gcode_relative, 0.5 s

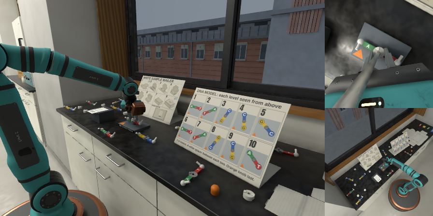R 548 73 859, 23 27 -93, 75 -66 -1, 29. Base. Camera 57 -864 1231, 58 76 -28, 80 -60 -1

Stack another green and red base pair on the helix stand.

G91 G1 X0.0 Y-0.6 Z2.1 A-0.4 B-0.3 C0.1 S45.9
